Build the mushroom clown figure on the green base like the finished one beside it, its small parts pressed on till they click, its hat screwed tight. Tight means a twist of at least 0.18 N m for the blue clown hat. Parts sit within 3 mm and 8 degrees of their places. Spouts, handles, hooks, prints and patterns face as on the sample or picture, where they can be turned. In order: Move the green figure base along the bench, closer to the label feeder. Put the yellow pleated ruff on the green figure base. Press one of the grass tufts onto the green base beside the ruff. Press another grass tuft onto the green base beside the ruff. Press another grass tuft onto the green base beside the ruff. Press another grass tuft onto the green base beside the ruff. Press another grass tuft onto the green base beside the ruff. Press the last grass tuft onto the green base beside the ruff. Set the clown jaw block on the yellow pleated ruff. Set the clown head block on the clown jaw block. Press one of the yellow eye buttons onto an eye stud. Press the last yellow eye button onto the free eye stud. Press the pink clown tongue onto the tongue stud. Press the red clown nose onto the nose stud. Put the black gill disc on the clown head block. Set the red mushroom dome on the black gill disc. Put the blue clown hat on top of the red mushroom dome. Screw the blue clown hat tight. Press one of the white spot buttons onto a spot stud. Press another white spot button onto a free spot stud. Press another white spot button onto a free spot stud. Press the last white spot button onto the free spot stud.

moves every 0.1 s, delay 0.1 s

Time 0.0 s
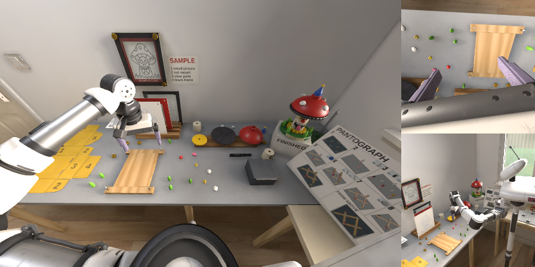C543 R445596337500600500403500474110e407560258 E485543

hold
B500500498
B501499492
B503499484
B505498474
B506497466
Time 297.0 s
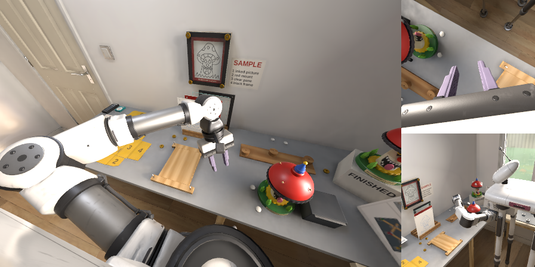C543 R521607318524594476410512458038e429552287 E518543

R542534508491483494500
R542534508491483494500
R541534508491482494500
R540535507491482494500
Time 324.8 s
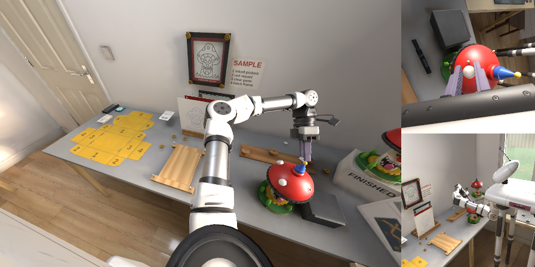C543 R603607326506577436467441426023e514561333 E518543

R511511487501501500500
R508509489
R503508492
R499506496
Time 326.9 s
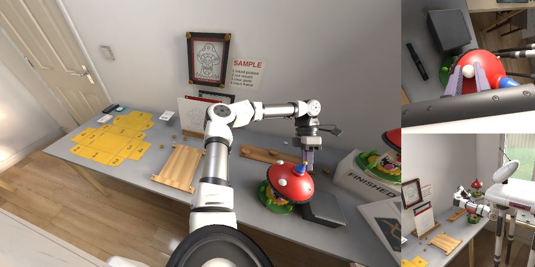C543 R605613321505577437467442426023e514563334 E518543

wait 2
R500501500
R498503499
R495506497
R493509496
R494508497
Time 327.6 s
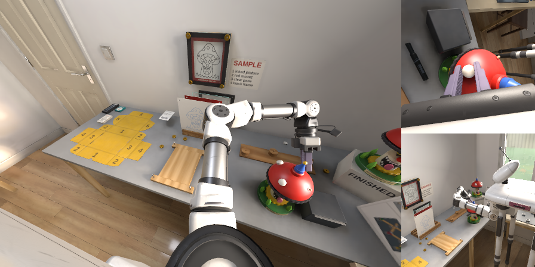C543 R604614320506577437467442426023e513564334 E518543

R493509497
hold
hold
R497505498
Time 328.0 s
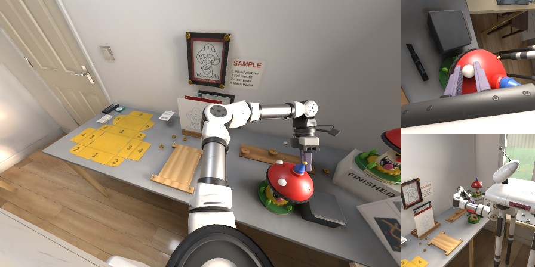C542 R604614320508577437467442426023e512564334 E518543

R501501500
R502501501
hold
R502502501
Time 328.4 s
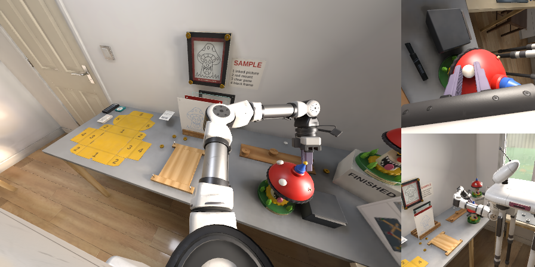C543 R604614320505577437467442426023e514564334 E518543

R503503501
hold
hold
R501502501
R500501501
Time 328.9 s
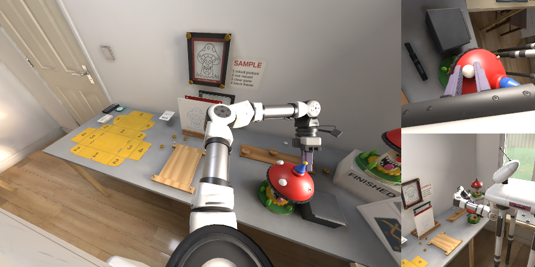C542 R605614320504577436467441426023e515564334 E518543

hold
R500501500
hold
hold
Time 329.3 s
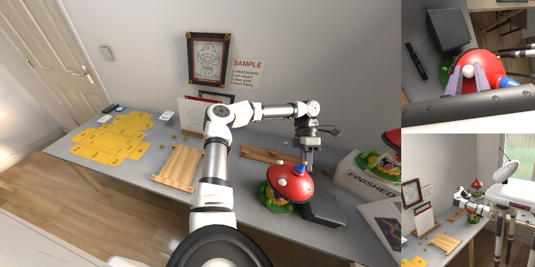C543 R604614320505577437467442426023e514564334 E518543

R500501500500500500510
hold
hold
hold
R500500500
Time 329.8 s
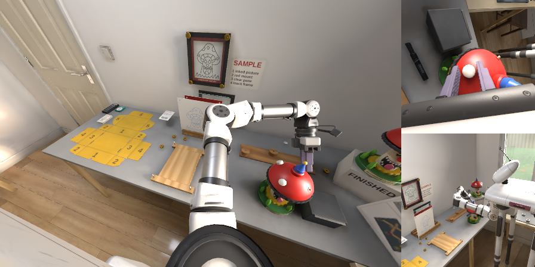C543 R604614320505577437467442426033e514564334 E518543

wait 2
R503497501
R505493503
R507491504
R506492503
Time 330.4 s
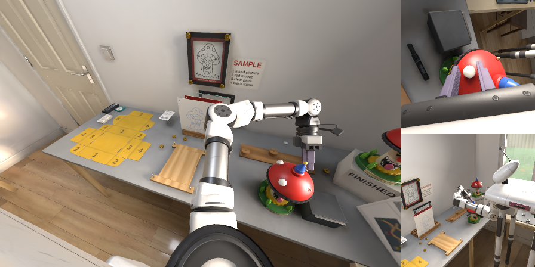C543 R605612321505577437467442426033e515563334 E518543

hold
hold
hold
R500500500500500500467
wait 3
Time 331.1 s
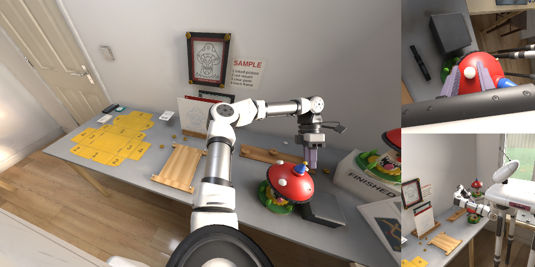C543 R607611321505577437467442426033e517563333 E518543

hold
hold
hold
hold
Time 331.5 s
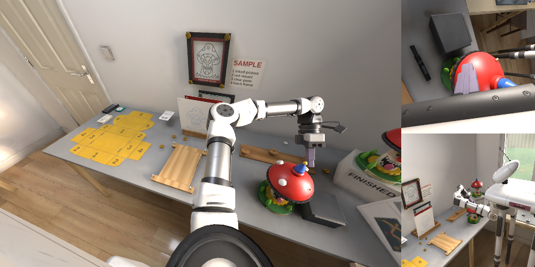C543 R607610321505577437467442426000e517563333 E518543

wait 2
R499501500
R498503500
R497504499
R496505498
R494507496
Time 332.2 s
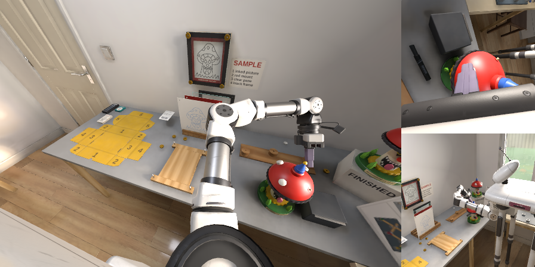C543 R606611321506577437467442426000e516563333 E518543

R492510495
R491512495
R489515494
R488516493
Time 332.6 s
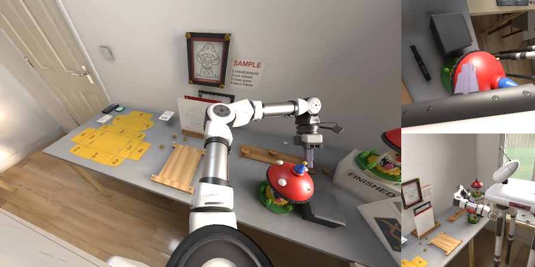C543 R606611321508577437466443425000e514563334 E518543

R487517492
hold
R488518493
R492515495
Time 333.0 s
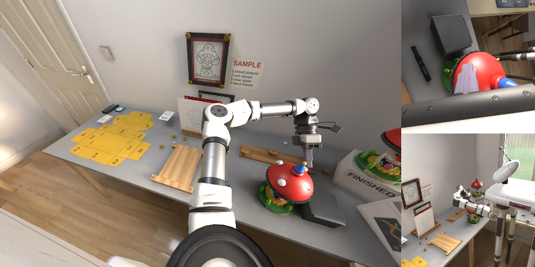C542 R605611321510577437466443425000e512564334 E518543

R494512496
R494510496
hold
hold
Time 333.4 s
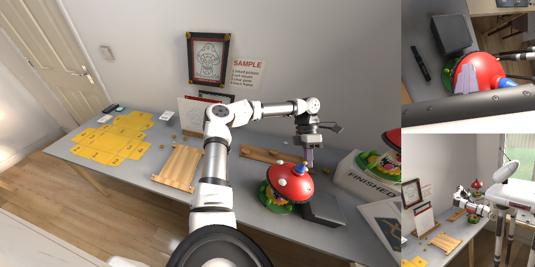C543 R606611321509577437466443425000e514564334 E518543

R496506497
R499503499
R501499500
R503497501
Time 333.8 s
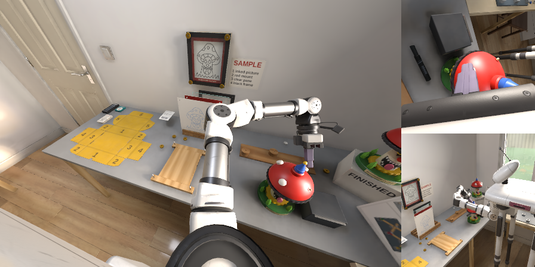C543 R606611321507577437466442426000e515563334 E518543

R503496501
hold
hold
hold
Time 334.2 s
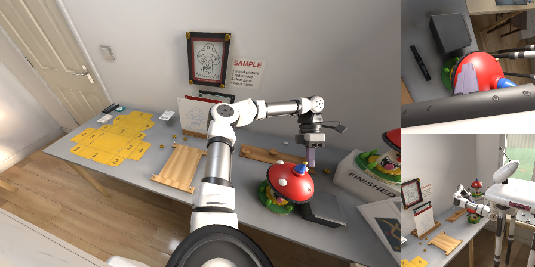C543 R607610322505577437467442426000e517563333 E518543

R503491507500500500538
R506482514501499500500e511490497
R510478522504494498500e506484496
R513483527507488497500
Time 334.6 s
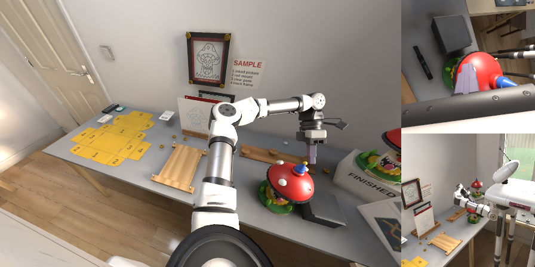C543 R608607324506578437467442426000e519561333 E518543

R516490534509484495500
R518498538510483495500
R519506540510483495500
R519512541510483495500
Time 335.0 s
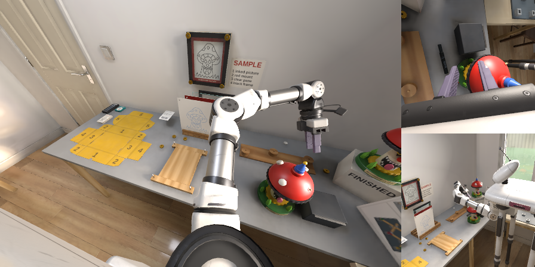C543 R613602335519582446477451416038e519557332 E518543

R519517541511483495500
R519520542511482495500
R519523542511482494500
R518525543511482494500
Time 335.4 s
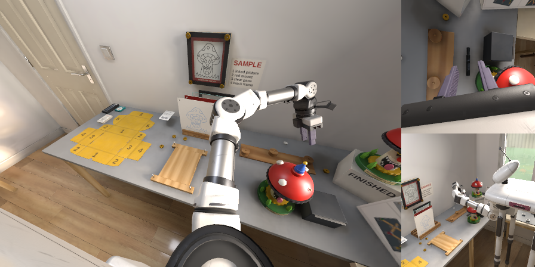C543 R622608353537587467498466406038e520558332 E518543

R518527542511483495500
R518528542511483495500
R518531541511482495500e511510500
R517532541511482494500e511509499
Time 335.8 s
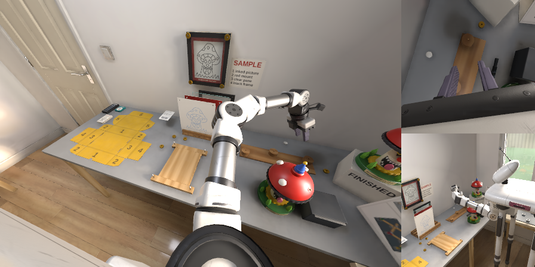C543 R629616368547587487516477404038e522562332 E518543

R516532539511482494500
R516533538511482494500
R515534536511483495500
R514534534510483495500
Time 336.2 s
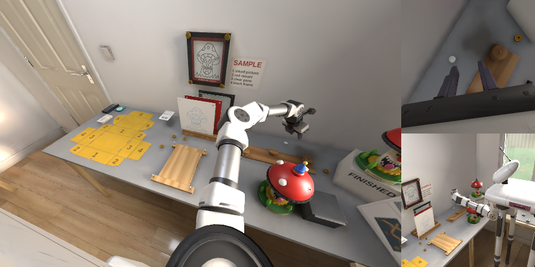C543 R636630385554583515540490409038e528566332 E518543

R513533530510483495500
R511531525510484495500
R508524516508487496500
R505518509506491497500e513507495
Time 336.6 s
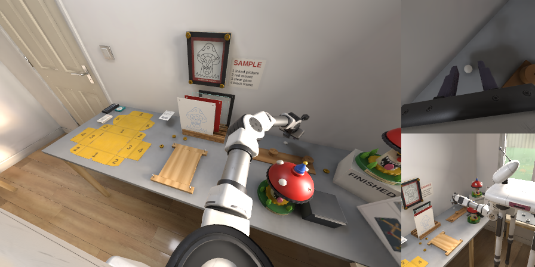C543 R642643398554575537559497420038e537571329 E518543

R502509504e505505498
Re502503500
R500500501
hold
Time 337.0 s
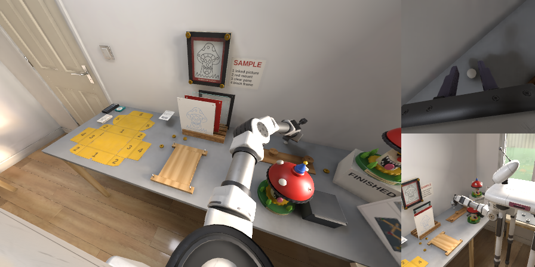C543 R643648400553572545566500424038e541573328 E518543

hold
R501508501500499500500
R502517502
R503525502
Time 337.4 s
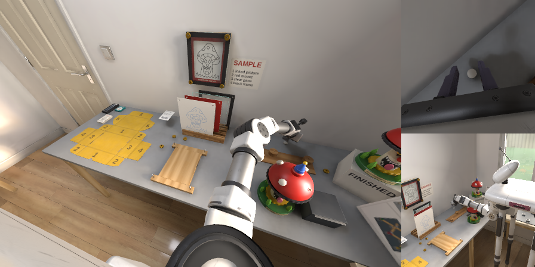C543 R643648400552572546566500425038e541574328 E518543

R503525502
R501521502
R501515501
R500509500
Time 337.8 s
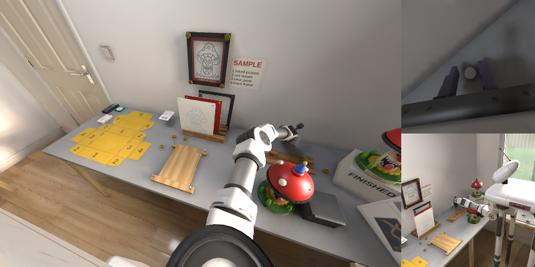C543 R644657401552572546566500425038e544582326 E518543

hold
hold
hold
R500500500500500500462
hold
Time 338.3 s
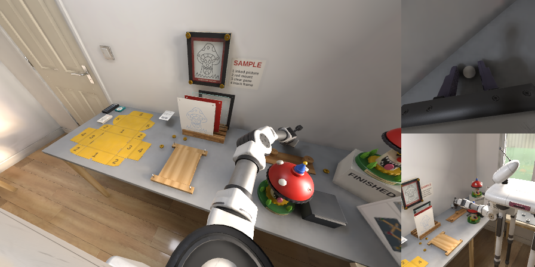C543 R644660401552572546566500425038e545584326 E518543

hold
hold
hold
hold
hold
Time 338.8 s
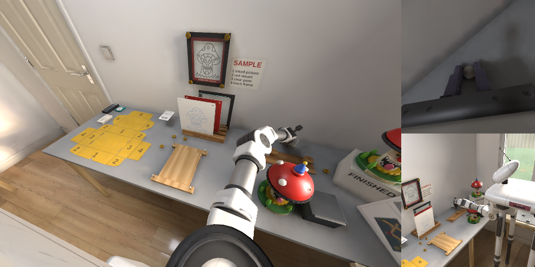C543 R644660401552572546566500425023e545584326 E518543

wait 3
E492500
E469500
E435500
E400500
E373500
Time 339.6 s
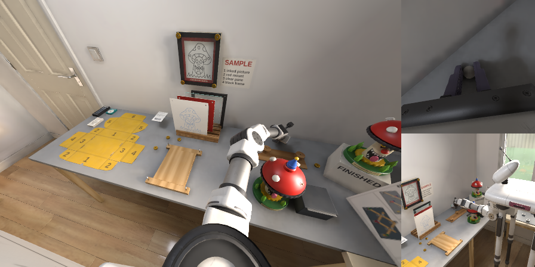C543 R628660413548572550573500431023e536584329 E513543

E362500
E368500
E391500
E428500
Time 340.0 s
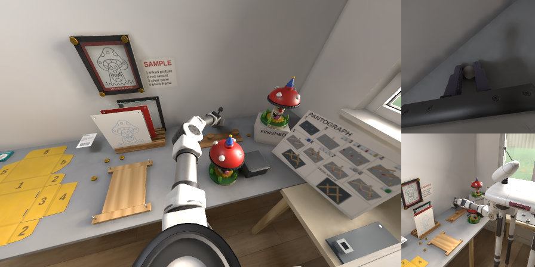C543 R519660453517572568597500477023e481584334 E483543

hold
hold
hold
hold
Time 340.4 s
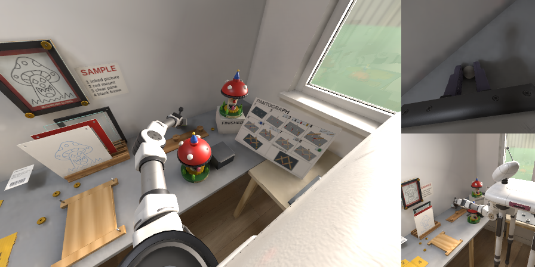C543 R463660451500572570600500501023e455584327 E469543

hold
hold
R503490501500501501500
R508479502499503502500
R521469500498507504500
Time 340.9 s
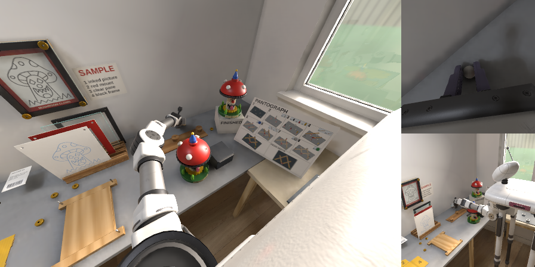C543 R463658451499572570600500501023e455583327 E469543

R533466496496511506500
R541465487496514508500
R540464477495516508500
R536466467495516508500
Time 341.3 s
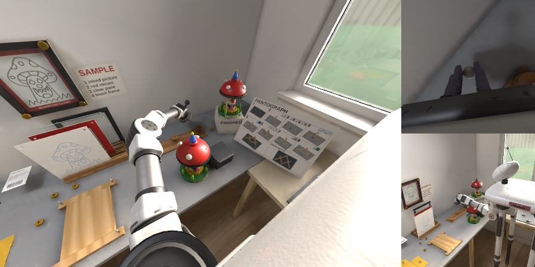C543 R476645448503575566598509485023e455572326 E469543

R533468462495515508500e484460484
R531471458495515508500e480469482
R529472457495515508500e478477481
R528473455495515507500e477482480
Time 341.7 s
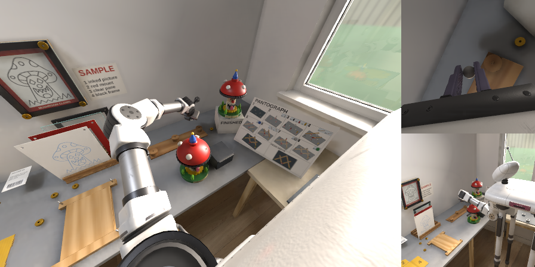C543 R489632432508579560591519464023e449556321 E469543

R527474453496514507500e479485481
R526475452496514507500e478492482
R525476451495514508500e478498483
R524477450495514508500e480502485
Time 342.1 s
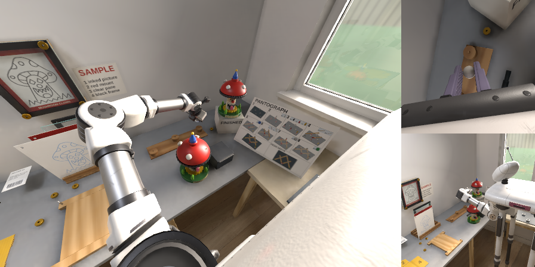C543 R499621414510583555580526446023e440550313 E469543

R524478449495514508500e484501487
R523479449495515508500e486503489
R522479449495515508500e489499490
R521480447495515508500e490503492
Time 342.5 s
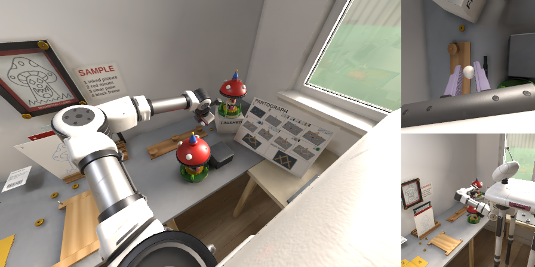C543 R507613396510587549567530432023e434549308 E469543

R520481446495515508500e493496492
R518483445495516508500e494500494
R515485445494517509500e495501496
R509488445494517509500e494500494
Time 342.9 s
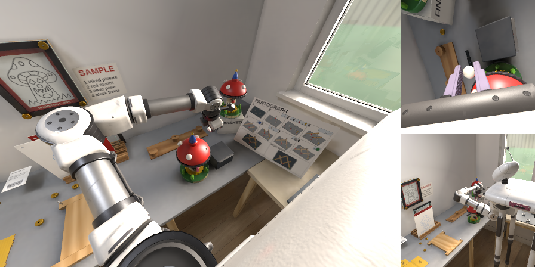C543 R515605372509591541544533416023e430548305 E469543

R502492448494517509500
R492498453495517509500
R484503461495516508500
R480507473496512507500
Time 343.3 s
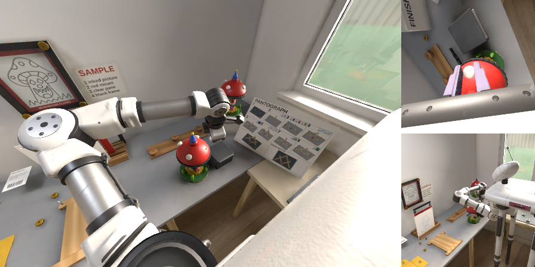C543 R514603352506594533519531407023e427547301 E469543

R481508484496508505500
R487506493498504503500
R494502498499502501500
hold
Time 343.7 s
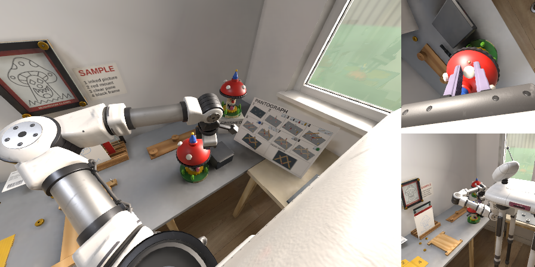C543 R508605346503596529508529405023e422548295 E469543

hold
hold
R505506502
R510512504
R512515505
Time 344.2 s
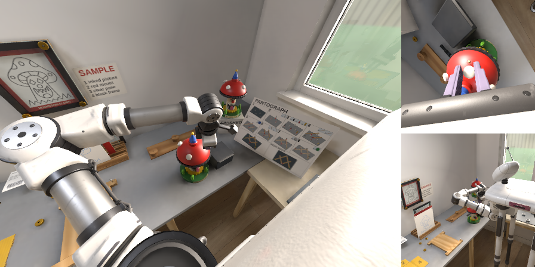C543 R508605346503596529507529404023e422548296 E469543

R509512505
R503508503501500500500
R498506502
R496505501
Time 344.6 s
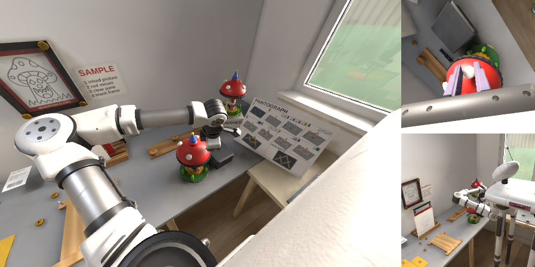C543 R512611348503596529507529405023e425549300 E469543

R495505501
R496504501
R496504501
R496503501500500501500
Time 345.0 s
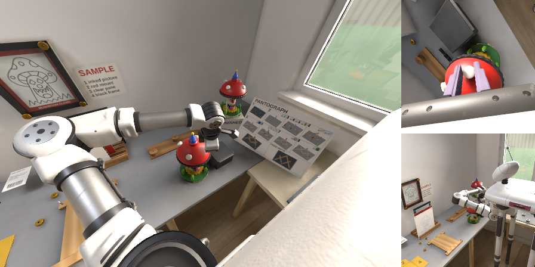C543 R510612348504596529507529405023e424551299 E469543

hold
R498501501
hold
hold
R498501501500500501510
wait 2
R498501501500499500500
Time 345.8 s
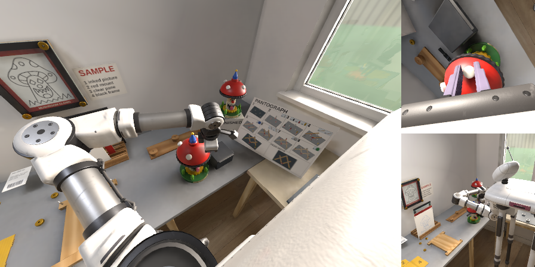C543 R510613348503596529506529405023e424551299 E469543

hold
hold
hold
hold
hold
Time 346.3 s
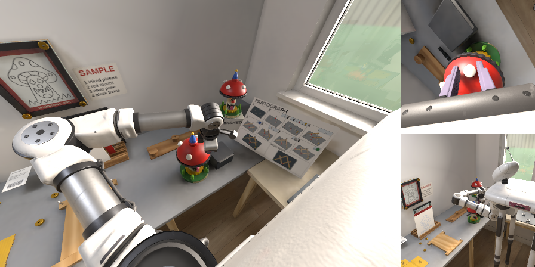C543 R510613348503596529507529405033e424551299 E469543

R505495498
R509490497
R508491498
hold
hold
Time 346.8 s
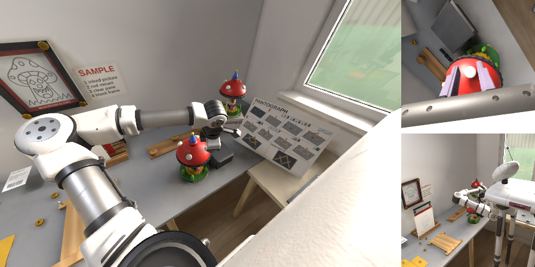C543 R512611348503596529507529405033e425549300 E469543

R500500500
hold
R500500500500500500467
hold
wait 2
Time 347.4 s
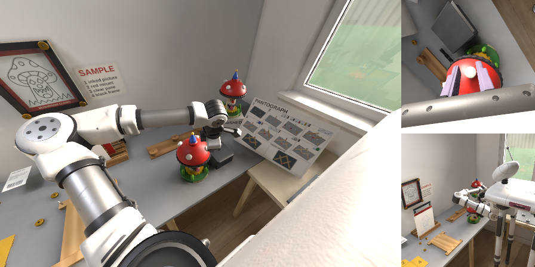C543 R512610348503596529507529405023e425549300 E469543

hold
hold
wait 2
R499501500
R498502500
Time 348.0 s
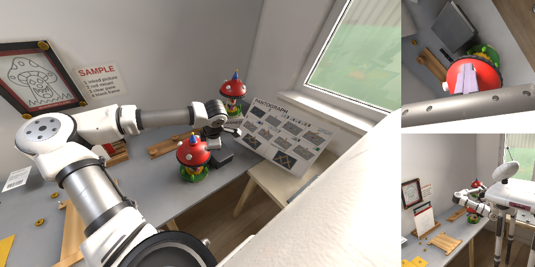C543 R512611348503596529507529405000e425549300 E469543

R496504501
R495505501
R494506501
R493508502
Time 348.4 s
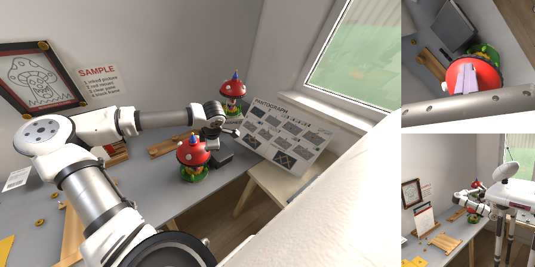C543 R511611348503596529507529405000e425550299 E469543

R490511502
R489513503
R488514503
R487515503
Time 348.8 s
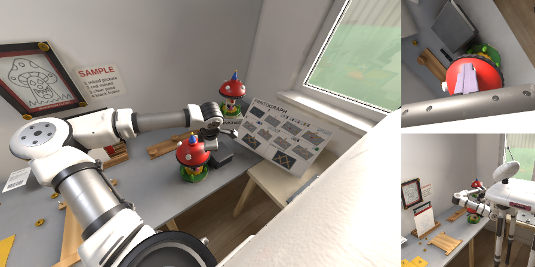C542 R510612348505595531507530405000e423551299 E469543

hold
R488515503
R491512502
R494508502
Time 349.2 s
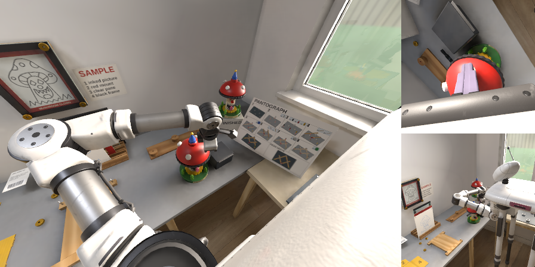C542 R510612349506595531506531405000e422551298 E469543

R494508501
hold
hold
R496504501
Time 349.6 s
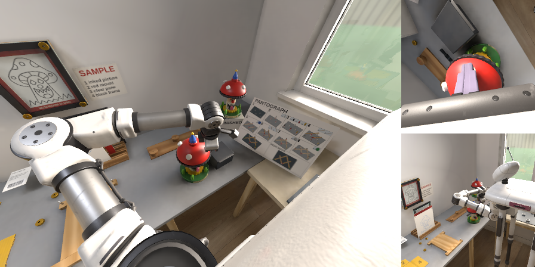C542 R511612348505595530507530405000e423551299 E469543

R500501500
R503497499
R504495499
R504495499
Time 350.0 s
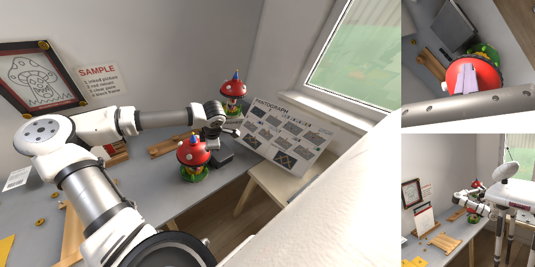C543 R512611348503596529507529405000e425550299 E469543

hold
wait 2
R500500500500500500533
hold
hold
